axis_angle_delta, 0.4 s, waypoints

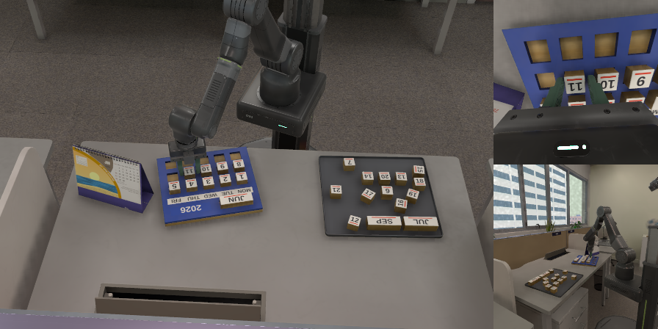R 551 -120 44, 0 0 -100, -56 83 0, 41. Base. Camera 1607 509 1448, -61 -25 -75, -39 92 1

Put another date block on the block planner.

position: 0.0 0.0 0.6; rotation: -0.88 -0.26 -0.39 0.1; gripper: 4.8
